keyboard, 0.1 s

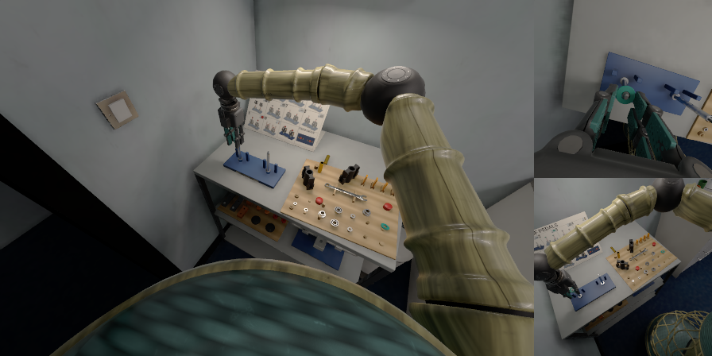R -133 532 656, 1 100 0, 87 -1 -50, 29. Camera 684, 0 76 65, 100 0 0

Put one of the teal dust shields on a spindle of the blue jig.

> f10 x11
